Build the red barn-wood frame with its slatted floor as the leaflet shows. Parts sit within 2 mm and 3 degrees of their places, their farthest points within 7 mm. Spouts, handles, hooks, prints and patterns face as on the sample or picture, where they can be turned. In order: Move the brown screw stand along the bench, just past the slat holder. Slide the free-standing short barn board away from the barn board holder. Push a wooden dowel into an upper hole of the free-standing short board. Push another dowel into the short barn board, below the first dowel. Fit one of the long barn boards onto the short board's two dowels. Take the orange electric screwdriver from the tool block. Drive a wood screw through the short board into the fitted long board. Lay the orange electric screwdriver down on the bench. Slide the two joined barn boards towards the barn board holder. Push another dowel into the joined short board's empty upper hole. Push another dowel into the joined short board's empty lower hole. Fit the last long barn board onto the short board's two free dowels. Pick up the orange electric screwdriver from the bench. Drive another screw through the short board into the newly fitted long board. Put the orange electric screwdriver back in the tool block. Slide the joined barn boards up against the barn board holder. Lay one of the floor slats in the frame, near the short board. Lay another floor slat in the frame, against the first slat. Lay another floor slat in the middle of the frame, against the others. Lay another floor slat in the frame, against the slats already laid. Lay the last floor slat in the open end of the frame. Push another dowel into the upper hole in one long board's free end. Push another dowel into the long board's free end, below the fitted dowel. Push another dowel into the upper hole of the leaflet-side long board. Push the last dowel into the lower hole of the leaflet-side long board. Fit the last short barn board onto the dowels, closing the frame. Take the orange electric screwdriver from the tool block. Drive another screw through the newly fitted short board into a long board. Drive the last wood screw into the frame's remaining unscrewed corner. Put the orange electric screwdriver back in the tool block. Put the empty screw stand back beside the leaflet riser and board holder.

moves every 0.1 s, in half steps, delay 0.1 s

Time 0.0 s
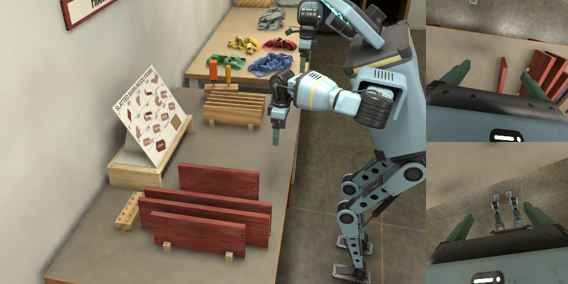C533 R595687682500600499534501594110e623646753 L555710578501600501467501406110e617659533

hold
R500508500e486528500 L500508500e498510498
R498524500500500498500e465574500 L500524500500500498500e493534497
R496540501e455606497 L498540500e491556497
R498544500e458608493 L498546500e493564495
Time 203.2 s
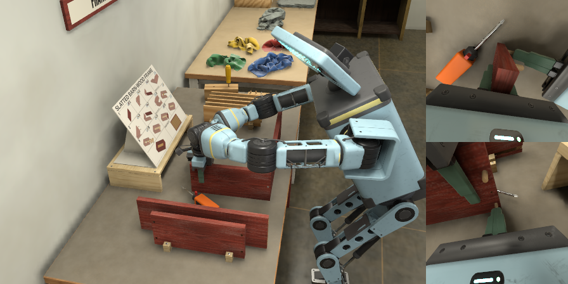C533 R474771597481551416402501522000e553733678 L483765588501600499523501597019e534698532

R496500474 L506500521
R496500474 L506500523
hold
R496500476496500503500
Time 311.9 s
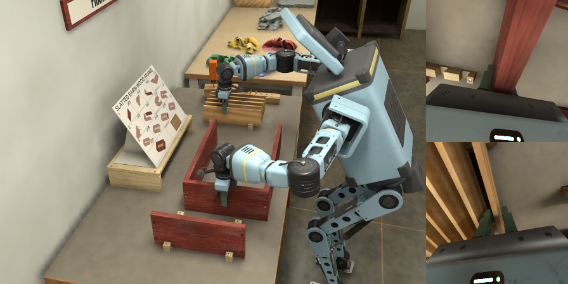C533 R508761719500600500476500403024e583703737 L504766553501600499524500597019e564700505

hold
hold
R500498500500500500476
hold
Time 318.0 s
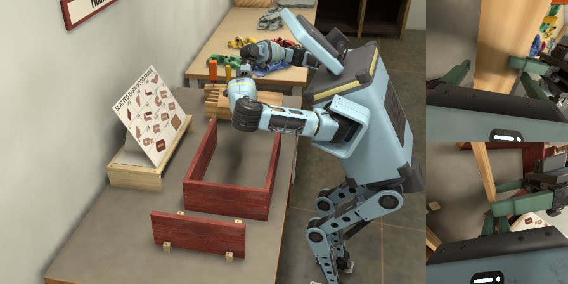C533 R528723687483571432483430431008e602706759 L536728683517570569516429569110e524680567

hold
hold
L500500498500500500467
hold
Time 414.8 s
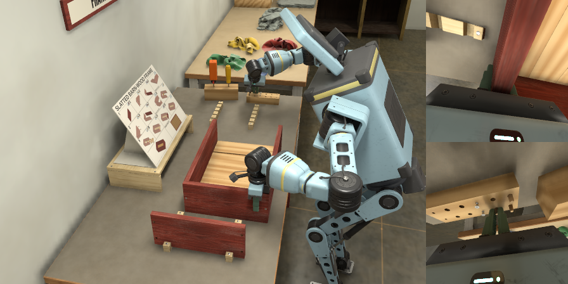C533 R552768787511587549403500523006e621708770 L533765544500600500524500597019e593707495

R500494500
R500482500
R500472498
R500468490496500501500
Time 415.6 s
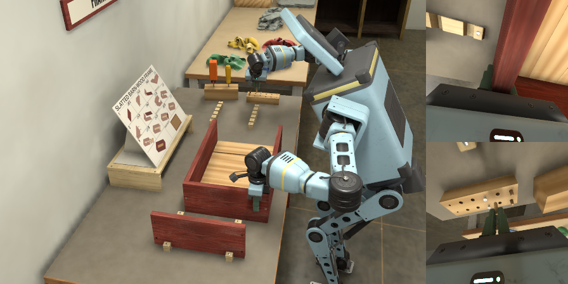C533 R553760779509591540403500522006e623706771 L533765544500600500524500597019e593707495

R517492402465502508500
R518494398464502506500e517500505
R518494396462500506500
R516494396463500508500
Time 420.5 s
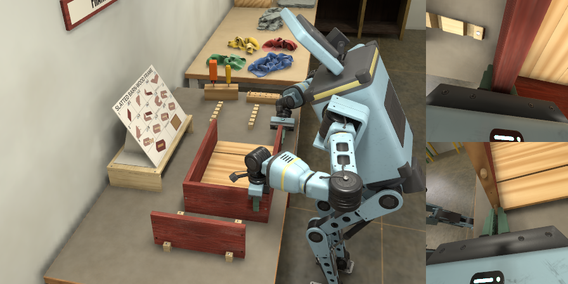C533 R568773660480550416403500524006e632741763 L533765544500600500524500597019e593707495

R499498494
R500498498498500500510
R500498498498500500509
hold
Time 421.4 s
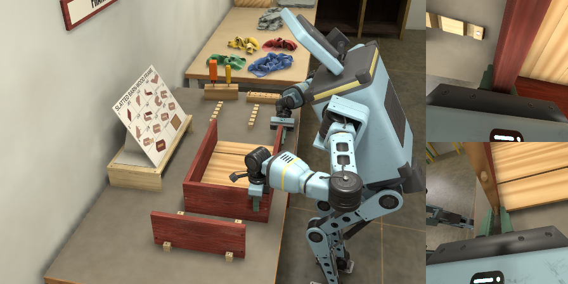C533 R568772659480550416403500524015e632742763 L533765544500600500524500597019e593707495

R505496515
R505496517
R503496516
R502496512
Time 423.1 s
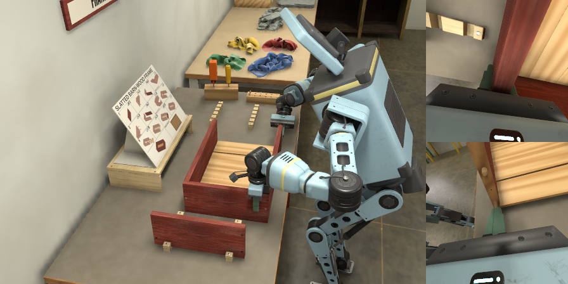C533 R569771663479550416403500524000e634740764 L533765544500600500524500597019e593707495

R495500481 L501500506
R495500481 L502500510
R494500477 L502500514
R494500475 L503500516
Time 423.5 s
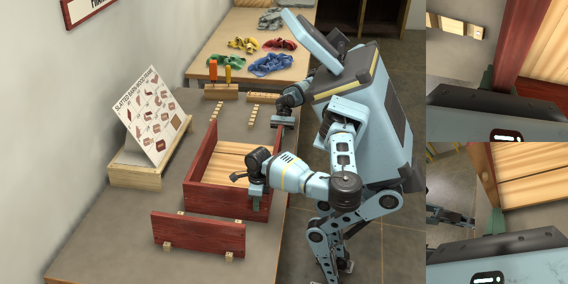C533 R569771660480551416403500524000e632740764 L533765544500600500524500597019e593707495

R494500475 L505500519
R494500477
R494500475
L506500521
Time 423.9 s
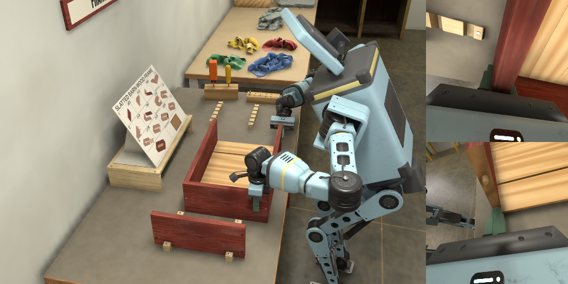C533 R568771659480552417403500524000e630740763 L533765544500600500524500597019e593707495

hold
R494500475
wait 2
R494500479 L503500520
R497500484 L503500516
R500500498 L502500510
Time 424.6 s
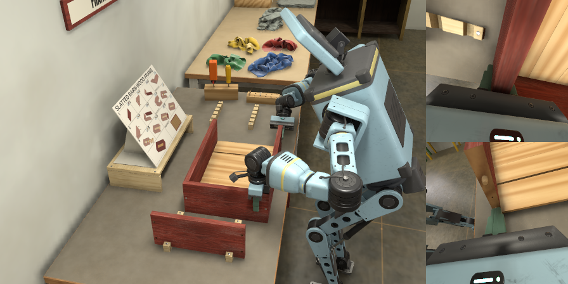C533 R568771659480552417403500524000e630740763 L533765544500600500524500597019e593707495

R504500512 L501500504
R507502531 L500500500
R506500548502502500520 L500500498500500500531
R499498559512500498500
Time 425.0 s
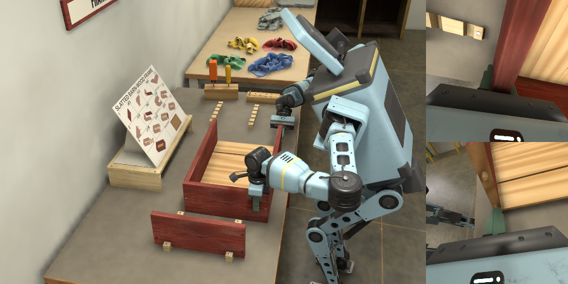C533 R569771662480550416403500524000e633740764 L533765544500600500524500597019e593706495

R491496566521500494500 L500498498
R480498576529500493500 L500488500
R475498585533500493500e489450518 L500474502
R474496589537500492500 L500450502
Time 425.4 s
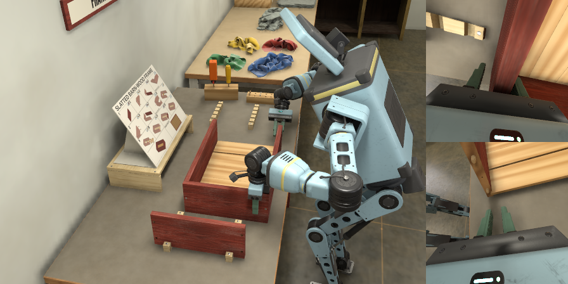C533 R567771677481563424403500524020e636732769 L533764544500600500524500597050e593706495

R474496589539500490500 L498430500
R474494587537500490500 L486424502e476500504
R474494589537500492500 L471428507
R474494589539500492500 L445448513
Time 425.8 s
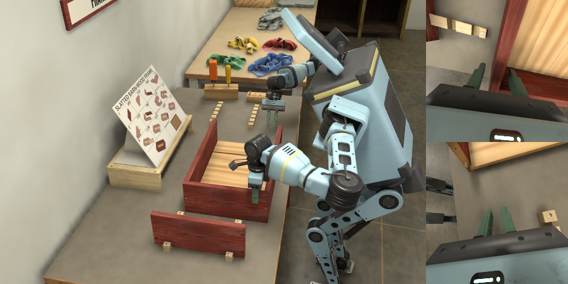C533 R562769696486582445403500524020e632723771 L532750544500600500524500597050e591706496

R474494589539500492500 L422470517
R472494592539500492500 L406484519
R474492591537500492500e473468496 L400492522
R474490591537500492500e471468495 L396494523
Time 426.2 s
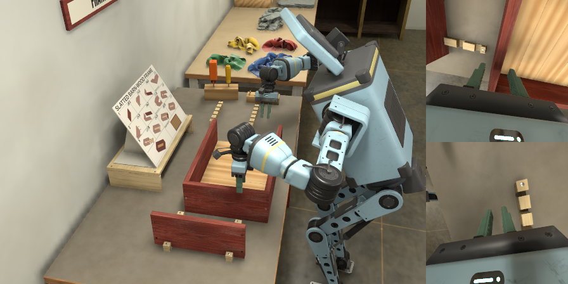C533 R556768716492595471403499524020e628716771 L516742548501600500524500597050e575701500

R474490591539500492500e470472493 L396496523
R474490589539500490500 L396496523500500502500
R474488591537500490500 L398496521
R474488591537500492500 L408496519
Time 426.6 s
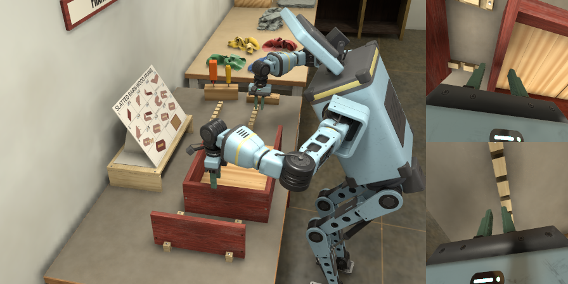C533 R551765736499600499403500523020e621710770 L493741553501600500524500597050e556696510

R476486589537498492500e487492494 L424496516e447482549
R474486589539498492500e469480487 L445498511
R474486589539500492500e471476486 L468498505
R476484579535500492500e471482484 L486500500
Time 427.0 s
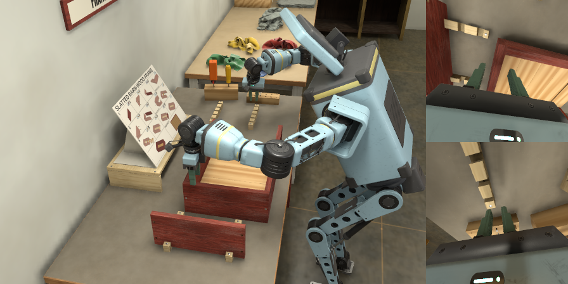C533 R546763757506596526403500523020e615707767 L476740557501600500524500597050e544693521

R481488568529500493500
R486492549520500497500
R492496528512498498500
R496498513
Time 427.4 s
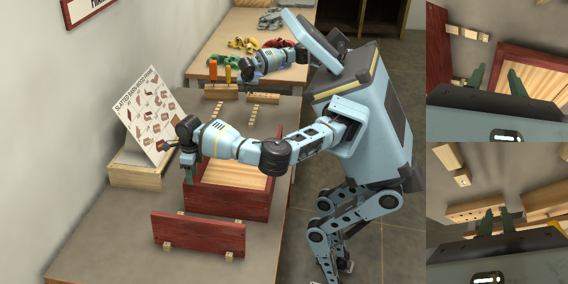C533 R541760772511588546403500523020e610704765 L475740558500600500524500597050e543692522

R498500502502500500500
R500500500
hold
L500502500
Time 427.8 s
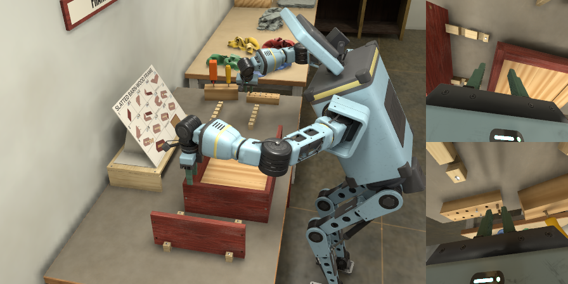C533 R541759773512587549403500523020e609704764 L475740557500600500524500597050e543692522

L502508502
L506518501
L510536500
L511552502
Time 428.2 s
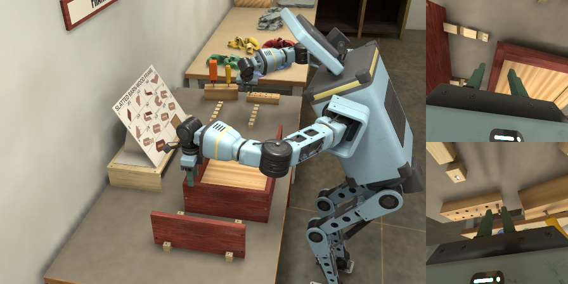C533 R541759773512587548403500523020e609704764 L476743558500600500524500597050e544693521

L506566501
L500574500
L500570500
L500558500
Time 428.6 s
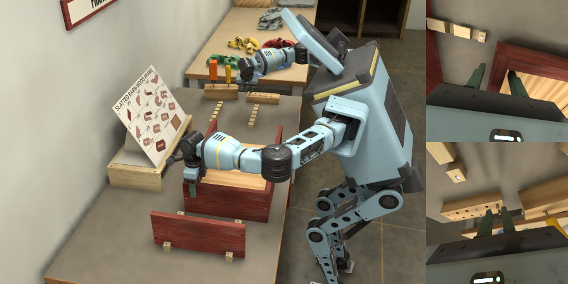C533 R541760773512587548403500523020e609704764 L477757558500600500524500597050e544697520

L500538500
L500522500
hold
hold
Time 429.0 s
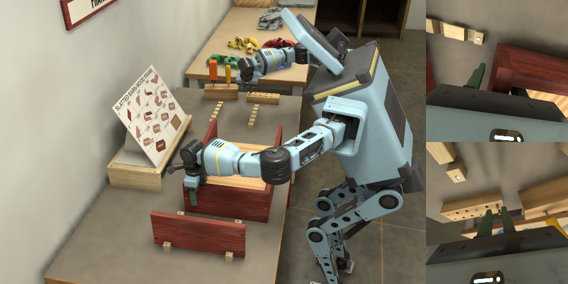C533 R541759773512587548403500523020e609704764 L477765558500600500524500597050e544700520

L500498500500500500460
L500500500500500500460
L500500500500500500460
hold
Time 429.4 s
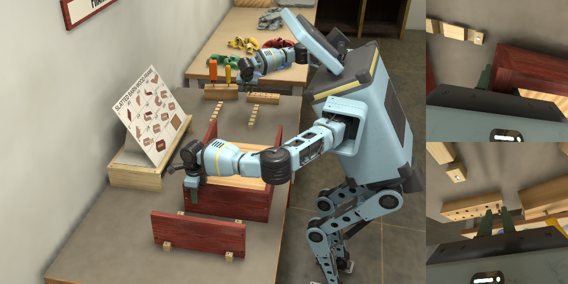C533 R541759773512587548403500523020e609704764 L477765558500600500524500597019e544700520

hold
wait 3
R501504504
R501508508
R505514517
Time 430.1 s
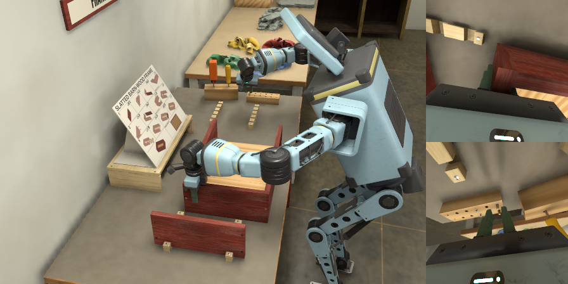C533 R541760774512587548403500523020e610704764 L477765558500600500524500597019e544700520

R506520523
R506524527
R506524525
R505522515
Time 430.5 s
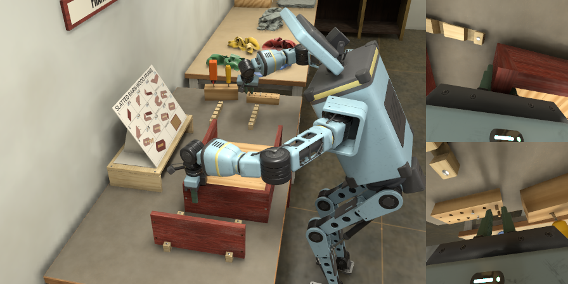C533 R542765779512587548403500523020e611706765 L477765558500600500524500597019e544700520

R501518506
R498512502
R500508500
hold
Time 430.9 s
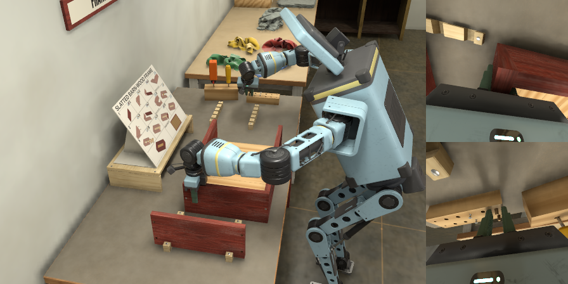C533 R543768781512587549403500523020e612708765 L477765558500600500524500597019e544700520

hold
R500504498500500500480
hold
hold
R502504500
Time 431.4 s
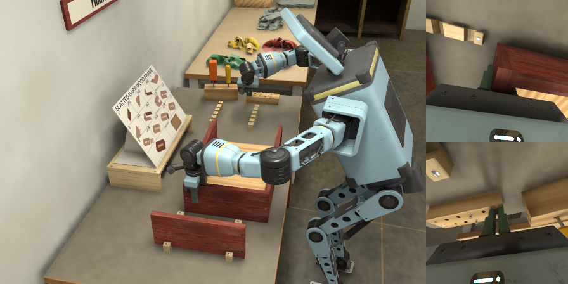C533 R542768780511587549403500523006e612708765 L477765558500600500524500597019e544700520

hold
hold
hold
R502500500
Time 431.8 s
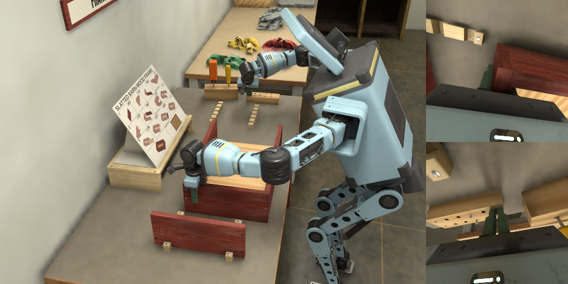C533 R542768780511586549403500523006e612708765 L477765558500600500524500597019e544700520

R502494500
R500482500
R500470498
R496466490496500501500
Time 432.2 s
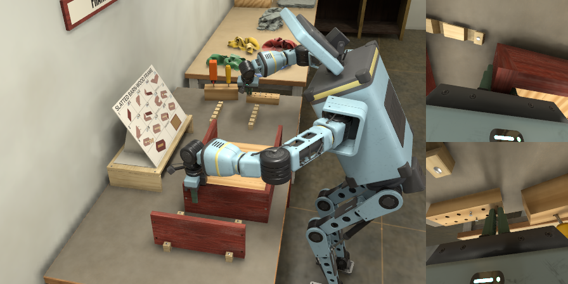C533 R543765780511587549403500523006e612707766 L477765558500600500524500597019e544700520

R491468479490500502500
R481476458481500505500e489484496
R472482438471500507500
R465486425465500508500
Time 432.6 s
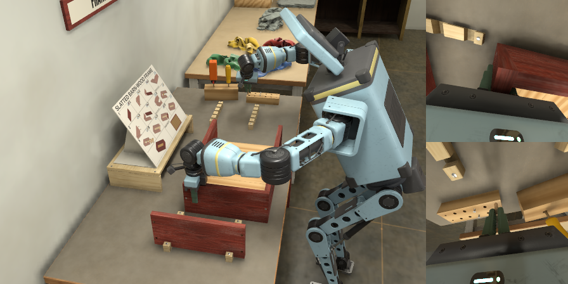C533 R540759773509592539403500523006e611704765 L477765558500600500524500597019e544700520

R465488421463500508500
R465488421463500508500
R464488419463502510500
R464490419461502510500
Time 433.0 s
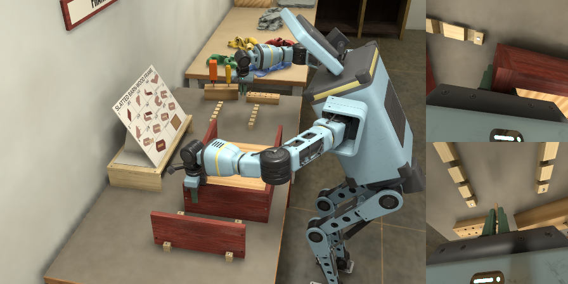C533 R532756756503599512403500523006e607704763 L477765558500600500524500597019e544700520

R464490419461500508500e481508485
R463488419463500508500e481508483
R463488419463500510500e481514483
R464490419461500510500e481520483
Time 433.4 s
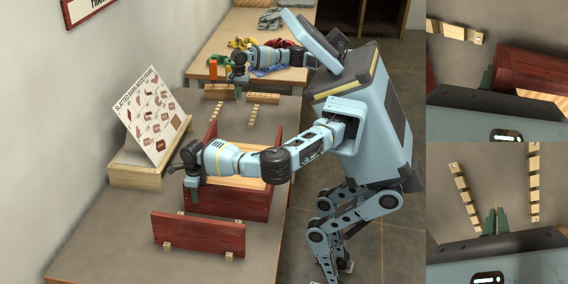C533 R523754738496599483403500523006e602707759 L477765558500600500524500597019e544700520

R464490419461500508500
R464490419463500508500
R465488421463500510500
R464488419463500510500
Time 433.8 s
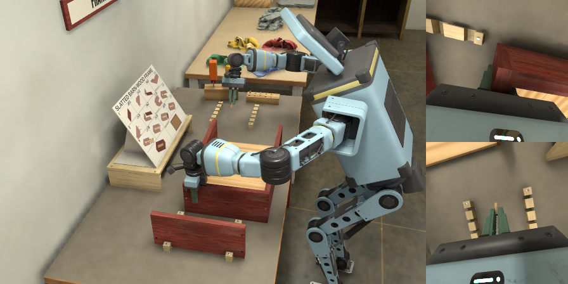C533 R515751720489589456403500524006e598712754 L477765558500600500524500597019e544700520

R464488419463500508500
R463486421463502508500e479526471
R463486421461502508500e481526469
R465488421461500510500e480530465
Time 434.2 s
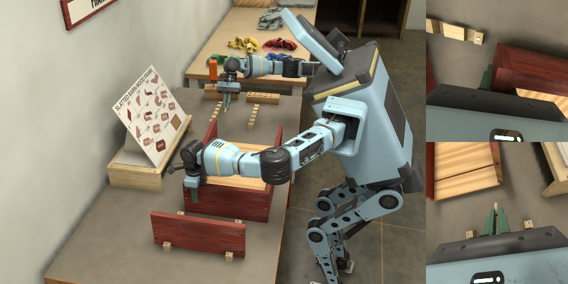C533 R507748702483572433403500524006e593718748 L477765558500600500524500597019e544700520

R465488425463500510500
R474492439471500507500
R481494457481500505500
R491498479490500504500
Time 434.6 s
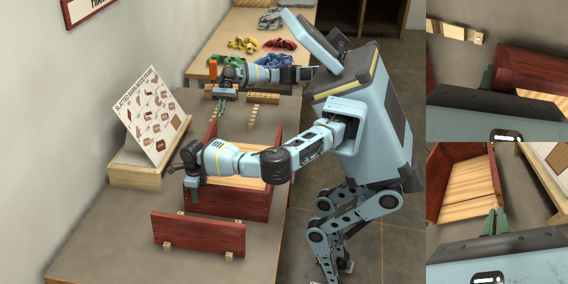C533 R500746688480552417403500524006e589724740 L477765558500600500524500597019e544700520

hold
hold
hold
R498504498
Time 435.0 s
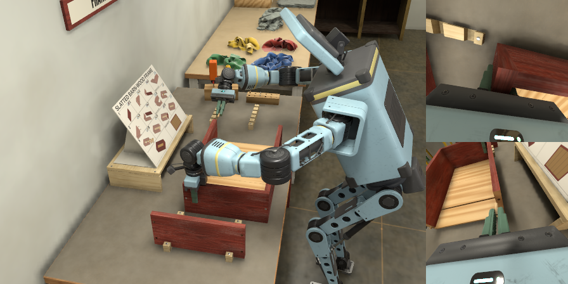C533 R500746686479550416403500524006e588725738 L477765558500600500524500597019e544700520

R497508492
R494512487
R491518483
R491522481500502500500
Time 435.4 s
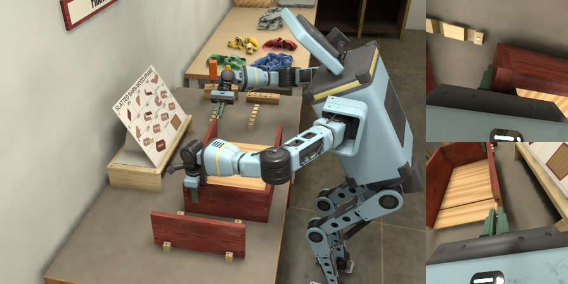C533 R499748684479550416403500524006e587726737 L477765558500600500524500597019e544700520

R491522481
R492516485
R495508493
R497504496
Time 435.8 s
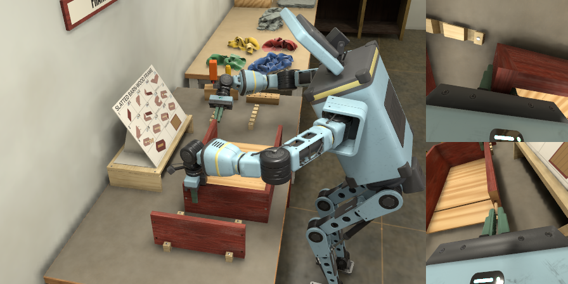C533 R497752681479550416403500524006e586727733 L477765558500600500524500597019e544700520

R499502496
R499500494
R499500494
R499500492
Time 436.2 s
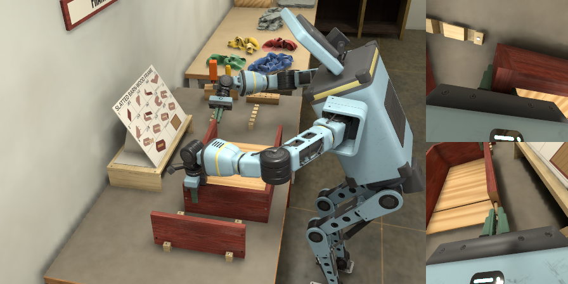C533 R496752680479550416403500524006e585728732 L477765558500600500524500597019e544700520

R498500490
R498500490
R499500494
R499498494
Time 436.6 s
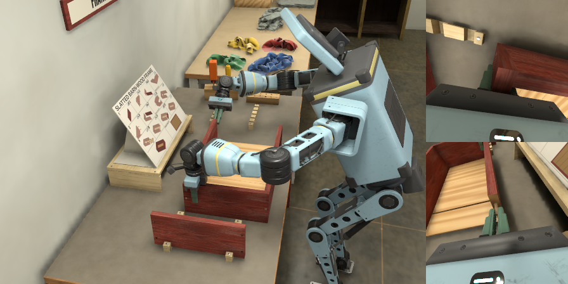C533 R496753678479550416403500525006e585728731 L477765558500600500524500597019e544700520

hold
R499498496
hold
R500498498
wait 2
